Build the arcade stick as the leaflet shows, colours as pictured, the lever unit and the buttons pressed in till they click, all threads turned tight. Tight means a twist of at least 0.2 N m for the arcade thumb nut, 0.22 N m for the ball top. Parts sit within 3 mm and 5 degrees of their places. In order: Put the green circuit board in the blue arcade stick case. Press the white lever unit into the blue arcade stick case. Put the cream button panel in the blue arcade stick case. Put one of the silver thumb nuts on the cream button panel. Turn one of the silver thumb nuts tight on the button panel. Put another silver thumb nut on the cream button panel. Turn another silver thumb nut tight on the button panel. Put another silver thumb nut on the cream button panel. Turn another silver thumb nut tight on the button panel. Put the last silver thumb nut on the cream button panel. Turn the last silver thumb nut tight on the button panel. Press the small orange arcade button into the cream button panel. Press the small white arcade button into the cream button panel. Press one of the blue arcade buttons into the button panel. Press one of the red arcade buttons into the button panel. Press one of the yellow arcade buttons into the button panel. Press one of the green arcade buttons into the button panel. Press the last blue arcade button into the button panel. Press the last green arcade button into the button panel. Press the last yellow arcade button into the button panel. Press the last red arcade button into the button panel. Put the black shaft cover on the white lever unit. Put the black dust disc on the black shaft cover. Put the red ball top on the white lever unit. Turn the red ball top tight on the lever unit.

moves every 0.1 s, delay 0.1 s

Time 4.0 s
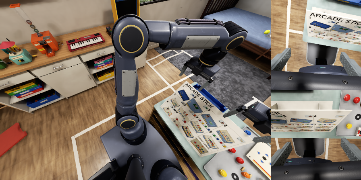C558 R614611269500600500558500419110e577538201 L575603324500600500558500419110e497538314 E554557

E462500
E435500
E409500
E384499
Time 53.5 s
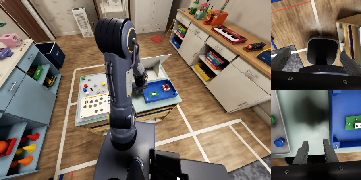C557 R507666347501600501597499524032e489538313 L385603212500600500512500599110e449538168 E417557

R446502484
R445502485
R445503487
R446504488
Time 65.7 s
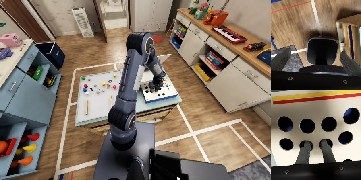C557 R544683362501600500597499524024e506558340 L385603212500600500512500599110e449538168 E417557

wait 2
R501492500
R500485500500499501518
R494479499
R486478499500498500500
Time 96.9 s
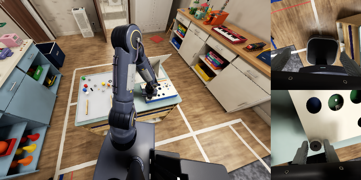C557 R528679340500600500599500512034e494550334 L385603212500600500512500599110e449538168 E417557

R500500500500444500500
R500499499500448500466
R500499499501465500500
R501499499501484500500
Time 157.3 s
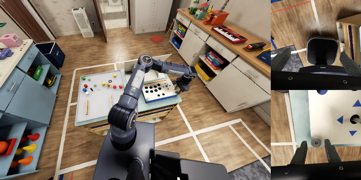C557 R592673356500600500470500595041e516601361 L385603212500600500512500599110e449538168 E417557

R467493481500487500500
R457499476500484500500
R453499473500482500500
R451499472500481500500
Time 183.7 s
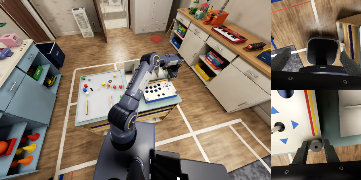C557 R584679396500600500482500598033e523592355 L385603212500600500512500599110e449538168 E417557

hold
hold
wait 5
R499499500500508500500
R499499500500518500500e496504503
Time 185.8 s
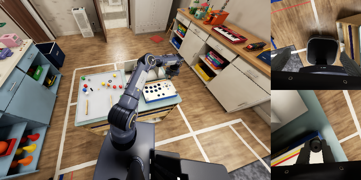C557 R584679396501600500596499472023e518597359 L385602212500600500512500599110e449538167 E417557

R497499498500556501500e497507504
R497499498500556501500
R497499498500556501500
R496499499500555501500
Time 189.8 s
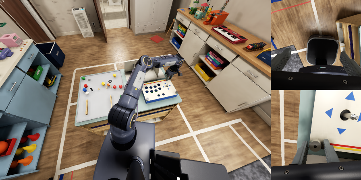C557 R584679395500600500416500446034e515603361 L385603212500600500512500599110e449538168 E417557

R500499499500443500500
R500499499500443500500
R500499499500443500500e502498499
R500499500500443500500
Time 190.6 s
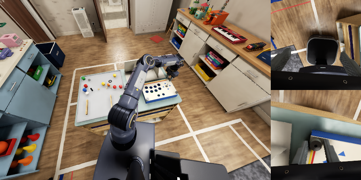C557 R584679396500600500560500420034e517600360 L385603212500600500512500599110e449538168 E417557

R500499499500443500500e503498499
R500499499500442500500
R500499499500443500500
R500499499500442500500
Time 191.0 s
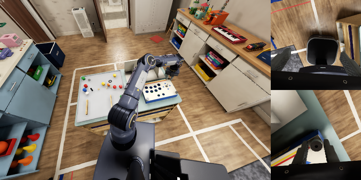C557 R584679396500600500599500489034e518598359 L385603212500600500512500599110e449538168 E417557

R500499499500443500500
R500499499500442500500
R500499499501443500500e502496498
R500499499501444500500
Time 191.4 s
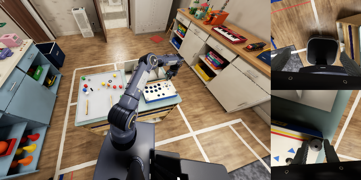C557 R584679396500600500576500565034e520595357 L385603212500600500512500599110e449538168 E417557

R500499499500442500500
R500499499500442500500
R500499499500446500466
R500499499500465500500
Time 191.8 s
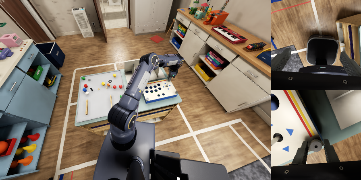C557 R584680395500600500504500600034e522594356 L385603212500600500512500599110e449538168 E417557

R500499500500485500500
hold
hold
hold
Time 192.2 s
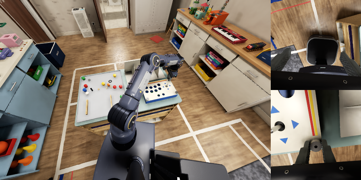C557 R584679396500600500482500598024e523593355 L385603212500600500512500599110e449538168 E417557

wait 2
R500499499501508500500
R500499499501518500500
R500499499500534500500
R500499499500547500500e494506505
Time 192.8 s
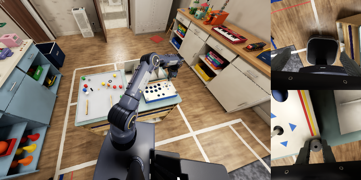C557 R584679396500600500499500600024e522593355 L385603212500600500512500599110e449538168 E417557

R500499499500554500500
R500499498500556500500
R500499498500555500500
R500499498500555500500
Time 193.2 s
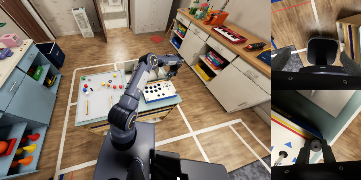C557 R584680396500600500569500573024e520595357 L385603212500600500512500599110e449538168 E417557

R500499498500556500500
R499499498499556500500e495508504
R499499498499556500500
R499499498500555501500
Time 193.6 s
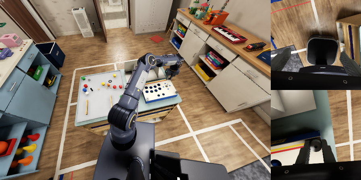C557 R584679396500600500600500502024e519596358 L385603212500600500512500599110e449538168 E417557

R499499498500556501500
R499499498500555501500
R499499499500556500500e496507504
R499499499500557500500
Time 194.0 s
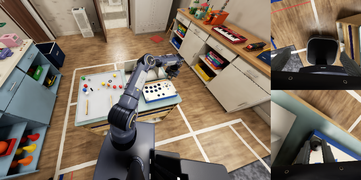C557 R584679395500600500571500429023e518598359 L385602212500600500512500599110e449538168 E417557

R499499499500556500500
R499499499500556500500
R500499499500556500500
R500499499500555500500e497508503
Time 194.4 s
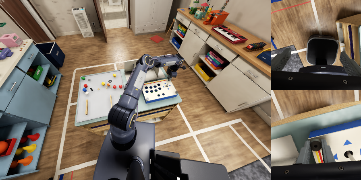C557 R584679396500600500498500400023e516600360 L385603212500600500512500599110e449538168 E417557

R500499498500556500500
R499499498500557500500
R499499498500556500500
R499499498500555500500
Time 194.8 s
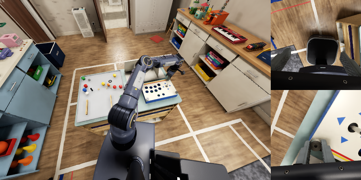C557 R584679395500600500427500432023e515603361 L385603212500600500512500599110e449538167 E417557

R499499498500555500500
R499499498500557500500e497506502
R499499498500557500500
R499499498500555500500
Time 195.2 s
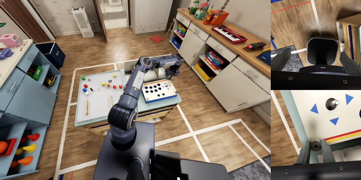C557 R584679396500600500400500505023e515605362 L385603212500600500512500599110e449538167 E417557

R499499498500556500500
R499499498500552500511e499506502
R499499498500534500500
R499499498500515500500
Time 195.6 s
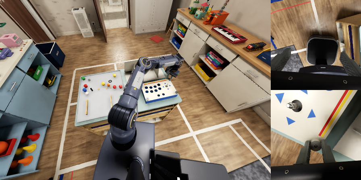C557 R584680395500600500431500572023e514606362 L385603212500600500512500599110e449538167 E417557

hold
hold
R500499500
hold
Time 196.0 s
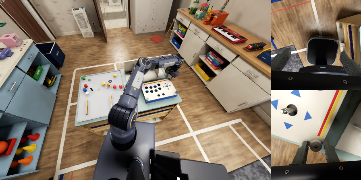C557 R584679395500600500436500576034e514607363 L385603212500600500512500599110e449538168 E417557

hold
R500499499500478500500
R500499499500455500500
R500499499500445500500
R500499499500444500500e500497499
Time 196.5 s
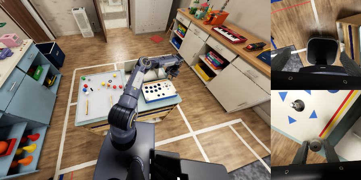C557 R584679395500600500416500554034e514606362 L385603212500600500512500599110e449538168 E417557

R500499499500444500500
R500499499500444501500
R500499499500444501500
R500499499500445500500e500497499
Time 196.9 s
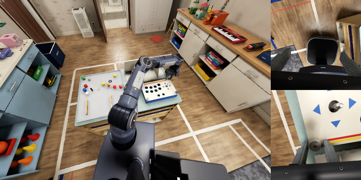C557 R584679395500600500403500476034e515604362 L385603212500600500512500599110e449538168 E417557

R500499499501443500500
R500499499500444500500
R500499499500444500500
R500499500500443500500e500499499
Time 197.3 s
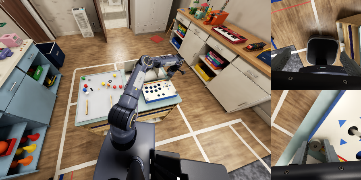C557 R584679395500600500449500414034e516602361 L385603212500600500512500599110e449538168 E417557

R500499499500444500500
R500500499500444500500
R500499499500445500500
R500499499500444500500
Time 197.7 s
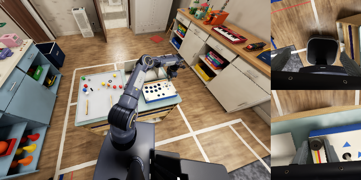C557 R584680395500600500527500404034e516601360 L385603212500600500512500599110e449538168 E417557

R500499499500443500500
R500499499500443500500
R500499499500444500500e503498499
R500499499500445500500
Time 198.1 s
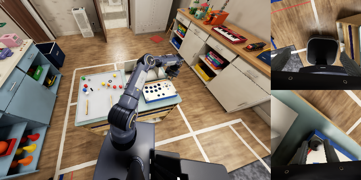C557 R584680395500600500588500453034e518598359 L385603212500600500512500599110e449538168 E417557

R500499499500443500500
R500498500500444500500
R500499500500444500500
R500500499500445500500
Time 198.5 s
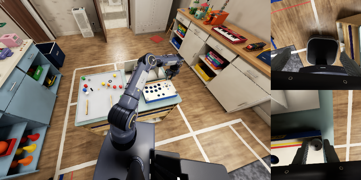C557 R584679395500600500595500531034e519596358 L385603212500600500512500599110e449538168 E417557

R500499498500444500500e503497498
R500499499500448500466
R500499500500466500500
R500499500501485500500
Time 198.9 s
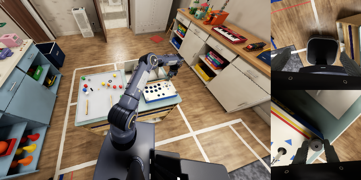C557 R584679395500600499546501589034e521595357 L385603212500600500512500599110e449538168 E417557

R500499499
hold
hold
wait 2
R500499499500508500500
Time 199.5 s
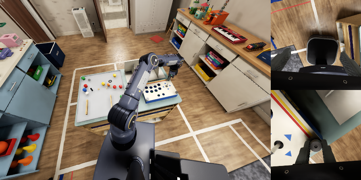C557 R584679396500600500533500594025e521594357 L385603212500600500512500599110e449538168 E417557

R500499499500518500500
R500499499500532500500
R500499499500544500500
R500499499500551500500
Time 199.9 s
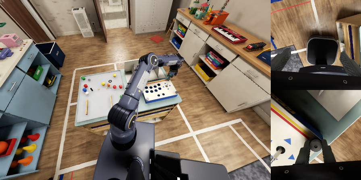C557 R584679396500600500555500584025e521595357 L385603212500600500512500599110e449538168 E417557

R500499498500552500500
R500499498500553500500e495507505
R499499498500551500500
R499499498500551500500
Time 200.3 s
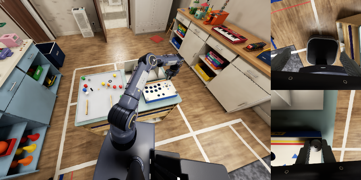C557 R584679396500600500597500524025e519597358 L385603212500600500512500599110e449538168 E417557

R499499498500552500500
R499499498499553501500
R499499498499553501500
R499499498500552501500
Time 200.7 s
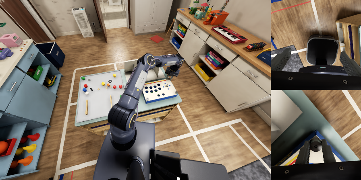C557 R584680396500600500588500452025e518598359 L385603212500600500512500599110e449538168 E417557

R498499498500553500500e495507504
R498499498500552500500
R498499499500551501500
R498499499500551501500
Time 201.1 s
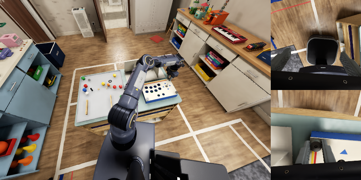C557 R584679395501600500532500405025e516600360 L385603212500600500512500599110e449538167 E417557

R498499499500551501500
R498499499500551500500
R498499499500550500500e497506503
R498499499500543501500
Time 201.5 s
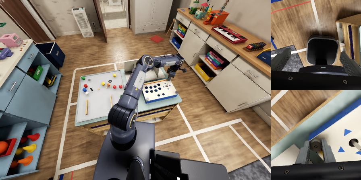C557 R584679395500600500460500408025e516602361 L385603212500600500512500599110e449538168 E417557

R498498500500534501500
R498498500500529500500
R498498500500525500500
R498498500500516500500
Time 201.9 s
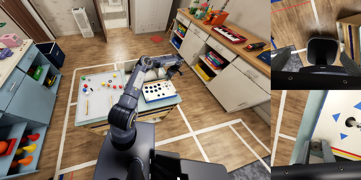C557 R584680395500600500419500442025e515603361 L385603212500600500512500599110e449538168 E417557

hold
hold
hold
R499498500501508500500
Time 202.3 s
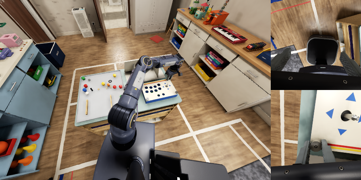C557 R584680395500600499411500454025e515604361 L385603212500600500512500599110e449538168 E417557

R499498500501515500500
R499498500500519500500
R499498500500518500500
R499498500500512500500
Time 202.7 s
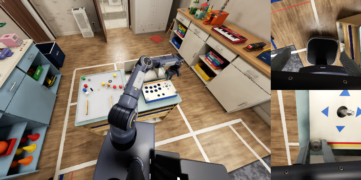C557 R584680395500600500405500469025e515604362 L385603212500600500512500599110e449538168 E417557

hold
hold
R499498499501510500500
R499498499501517500500e498504502
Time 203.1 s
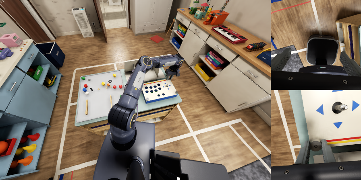C557 R584680395500600499402500480025e515604362 L385603212500600500512500599110e449538168 E417557

R499499499500514500500
hold
hold
R499499499
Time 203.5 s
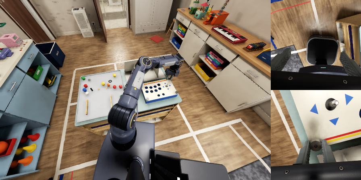C557 R584679396500600500400500496024e514605362 L385603212500600500512500599110e449538168 E417557

R499499499500502501500
R499499499500511501500
R499499499500521500500
R499499499500526500500
